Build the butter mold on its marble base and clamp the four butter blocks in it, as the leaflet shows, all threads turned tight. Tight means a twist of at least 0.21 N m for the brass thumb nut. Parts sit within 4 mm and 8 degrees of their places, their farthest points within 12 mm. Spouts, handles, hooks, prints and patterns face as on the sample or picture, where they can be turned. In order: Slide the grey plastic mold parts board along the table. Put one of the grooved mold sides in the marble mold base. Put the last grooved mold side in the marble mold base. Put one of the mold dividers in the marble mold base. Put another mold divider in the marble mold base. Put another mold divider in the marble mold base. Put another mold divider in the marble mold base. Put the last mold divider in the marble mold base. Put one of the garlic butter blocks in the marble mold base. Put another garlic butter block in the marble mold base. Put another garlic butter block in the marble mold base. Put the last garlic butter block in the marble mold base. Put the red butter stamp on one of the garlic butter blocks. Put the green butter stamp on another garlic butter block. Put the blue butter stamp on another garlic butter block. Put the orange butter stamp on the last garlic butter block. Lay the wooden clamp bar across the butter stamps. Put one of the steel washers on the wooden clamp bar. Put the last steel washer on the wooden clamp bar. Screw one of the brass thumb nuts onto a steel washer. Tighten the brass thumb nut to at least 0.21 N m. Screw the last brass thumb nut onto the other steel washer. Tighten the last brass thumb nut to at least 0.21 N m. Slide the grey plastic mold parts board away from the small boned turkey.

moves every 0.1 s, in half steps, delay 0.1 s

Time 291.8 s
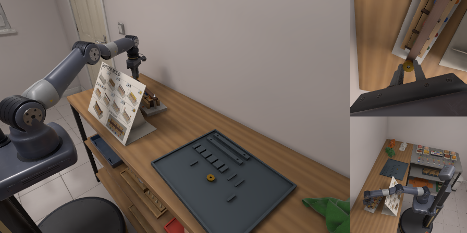C535 R437639549500600500463500407027e400573472

R500496494500612500500
R500496494499610502500
R500496494499612502500
R500496494500610500500
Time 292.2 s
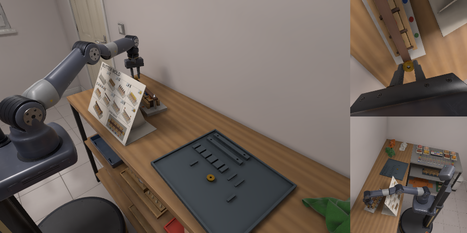C535 R437639549501600500406501466027e400573472

R500496494500610500500
R500496494499612502500
R500496494499612502490
R500496494500610500500
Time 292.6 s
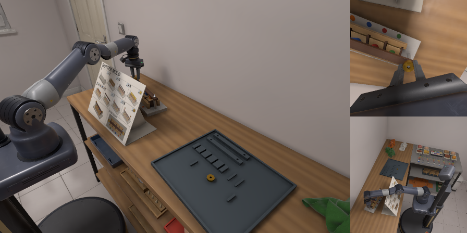C535 R437639549501600500411501546027e400574472

R500496494500612500500
R498496493499612502500
R498496493500608500500
R497496495500610500500
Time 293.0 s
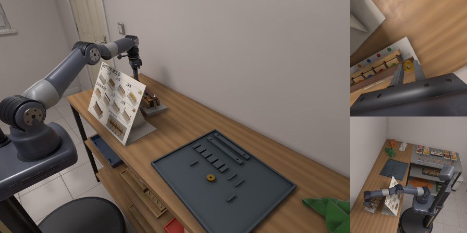C535 R437639549501600500475500597027e400574472

R497496495502610501500
R499496496502610501500
R499496496502612501500
R499496496500612500500
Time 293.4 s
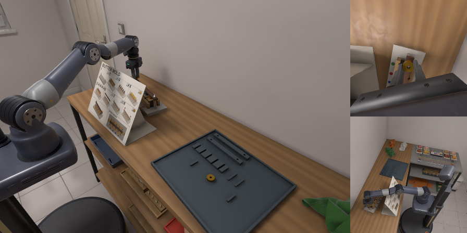C535 R437639548501600500555500584027e400574472

R499496496500610500500
R499496496502610501500
R499496496502610501500
R499496496500602500500
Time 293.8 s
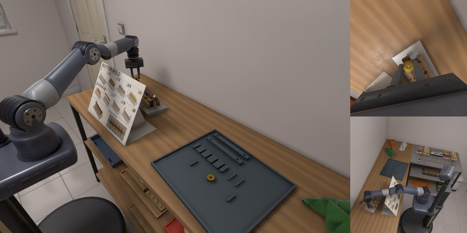C535 R437639548501600500599499516027e400573472

R499496496500564500500
R499496496500524500500
hold
hold
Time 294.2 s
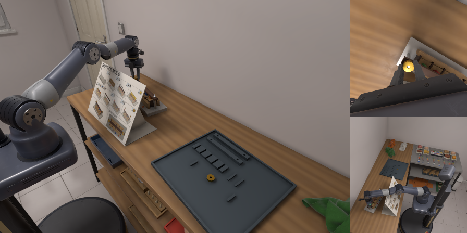C535 R437639548501600500597499477027e400573472

R499496496500448500510
R499496496500398500500
R499496496500382500500
R499498497500380500500
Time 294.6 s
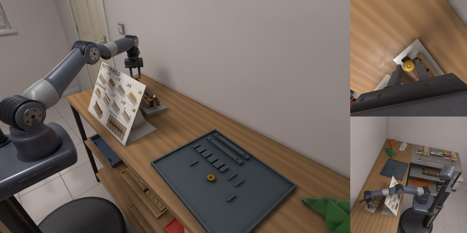C535 R437638548501600500597499524037e400573472

R501498498500382500500
R501498498500382500500
R499498497502382501500
R499498497502382501500
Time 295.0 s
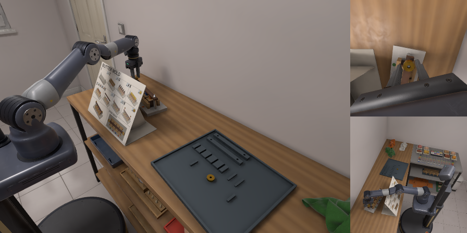C535 R437639548500600500541500591037e400574472

R501498496500382500500
R499500496500380500500
R499498497500380500500
R499496497502380501500
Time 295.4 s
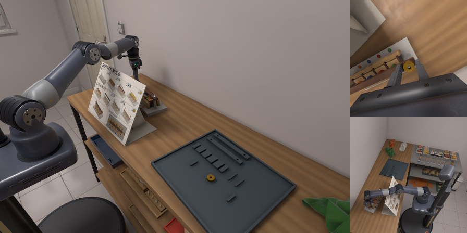C535 R437639548500600500455500589037e400574472

R501498498502382501500
R501498496501380498500
R499498496501380498500
R499498497500380500500
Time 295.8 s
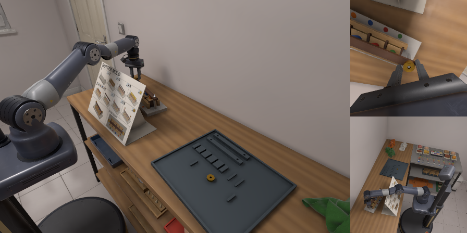C535 R437639548500600500402500521037e400574472

R501498498500380500500
R499498496500380500500
R499498496502380501500
R499498497502382501500
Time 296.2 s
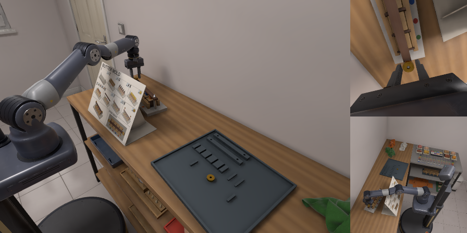C535 R437639548500600499423499436037e400575472

R501498498500380500500
R499498497501380498500
R499498496503382499500
R499496496502382501500
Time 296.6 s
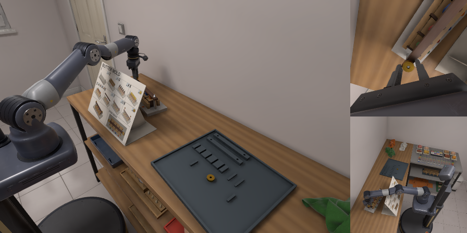C535 R437639548500600500501500400037e400575472

R501498498500380500500
R501500498500390500500
R501498498500432500500
R501496496500474500500
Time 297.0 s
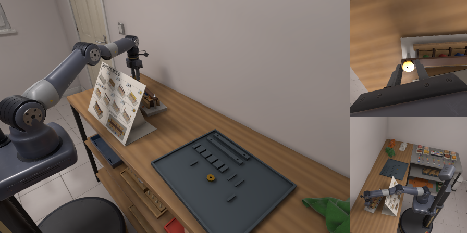C535 R437639548500600499575500433037e400574472

hold
hold
R499498497502548501482
R499498497502594501500
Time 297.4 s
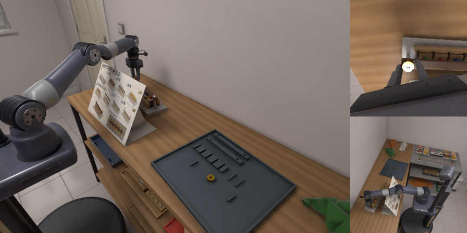C535 R437639548500600499575499434037e400575472

R499498496500608500500
R501498496498610499500
R501498496498612499500
R501498496498612499500
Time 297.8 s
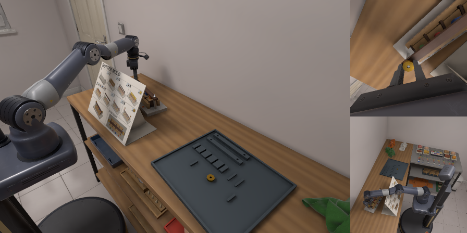C535 R436639549500600500503500400027e400574472

R502498494500610500500
R502498494498612499500
R500498494498612499500
R500498494500610500500
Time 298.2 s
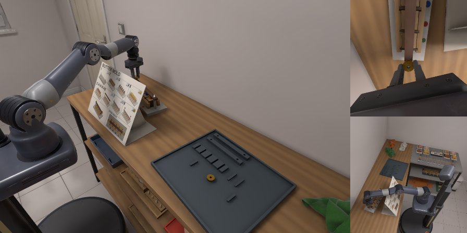C535 R437639549500600500428500430027e400574472

R500498494500612500500
R500498494498610499500
R500498494498610499500
R500498494500612500500
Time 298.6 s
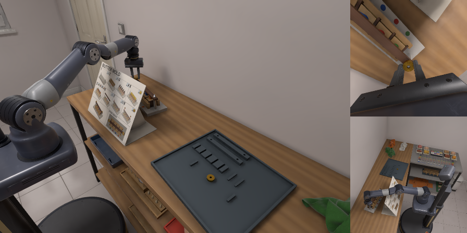C535 R437639549501600500400501506027e400574472

R500498494500612500500
R500498494499610502500
R498496493499610502500
R498496493499610502500
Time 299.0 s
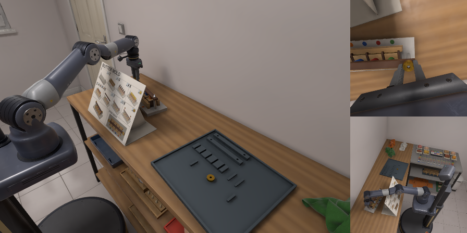C535 R437639549501600500446500584027e400574472

R498496493499610502500
R497496495500612500500
R497496495500612500500
R497496495500612500500
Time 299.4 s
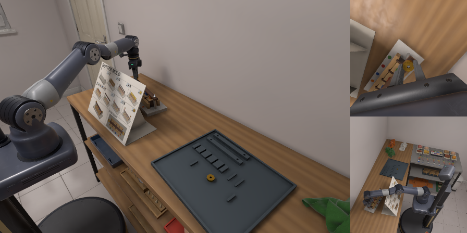C535 R437639548501600500517500599027e400574472

R497496495500610500500
R499496496500610500500
R499496496500610500500
R499496496500610500500
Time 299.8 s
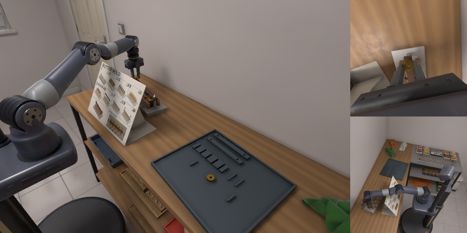C535 R437639548501600500584500554027e400574472

R499496496500610500500
R499496497500602500500
R499496496500566500500
hold
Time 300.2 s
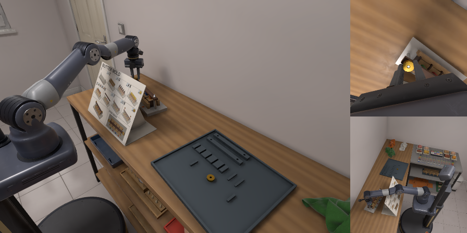C535 R437639548500600500598500478027e400574472

R499496496500504500500
hold
R499496496500492500510
R499496496500452500500
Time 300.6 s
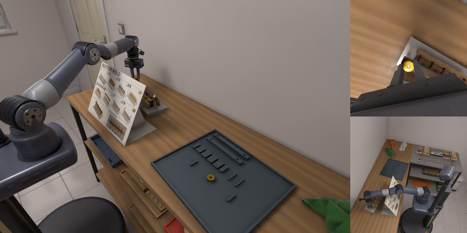C535 R437639548500600500597500477027e400574472

R499496497502410501500
R501500498502390501500
R501500498500388500500
R499500497501388498500
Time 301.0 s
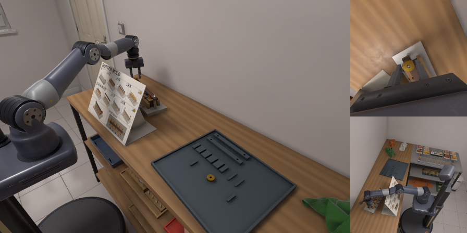C535 R437639548500600500591500542037e400573472

R499498497501388498500
R499496496500388500500
R499500496500388500500
R499500496500384500500
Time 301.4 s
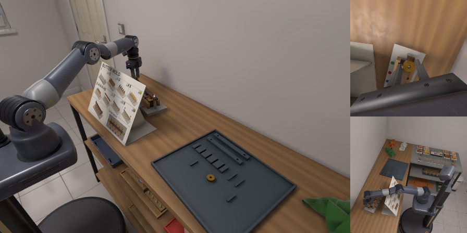C535 R437639548501600500519500598037e400573472

R499498497500384500500
R501498498500386500500
R501498498500386500500
R499498496502386501500
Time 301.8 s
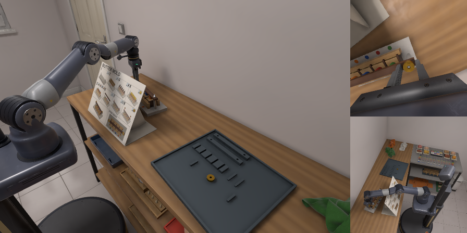C535 R437639548500600500446500584037e400573472

R499498496502388501500
R499496496500388500500
R499498497501386498500
R499500497501386498500
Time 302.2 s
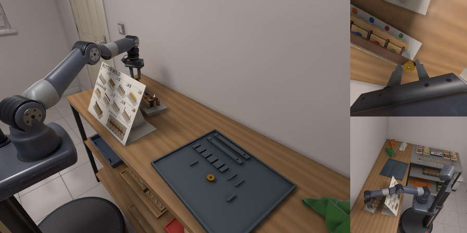C535 R437639548499600500401499515037e400573472

R501498498500394500500
R501498498500434500500
hold
R499496496
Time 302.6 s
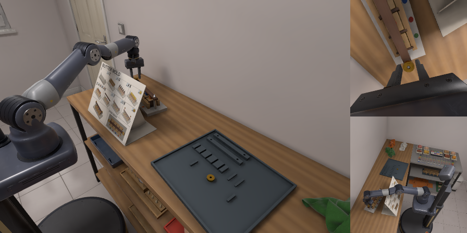C535 R437639548500600500411500455037e400574472

R499498496500500500500
hold
R501498498500508500482
R501498498500544500500
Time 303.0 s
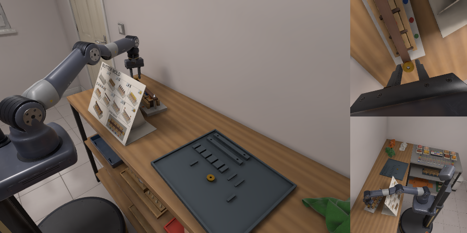C535 R437639548500600500411500455036e400574472

R499498497500580500500
R499498496500596500500
R499498496500602500500
R499498496500604500500
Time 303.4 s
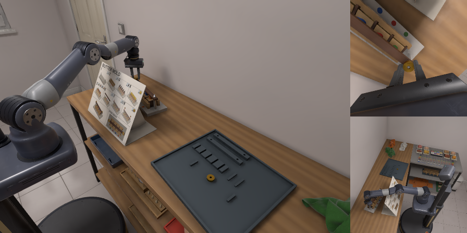C535 R437639548500600500403500523028e400573472

R499498496499602502500
R499498496499600502500
R499498496499600502500
R499498496500602500500
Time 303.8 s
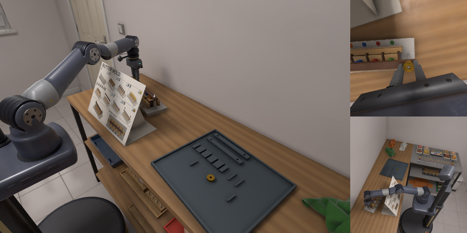C535 R437639548500600500437499578028e400573472

R499498496498604499500
R499498496497602501500
R499498496499602502500
R499496496500602500500
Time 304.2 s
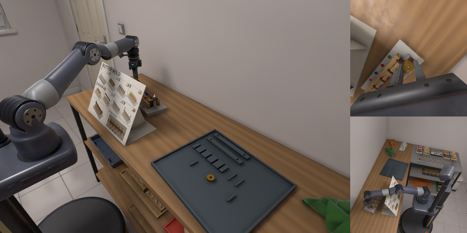C535 R437639549500600500509500600028e400574472

R500496494500604500500
R500496494499604502500
R500496494497600501500
R499496496497602501500
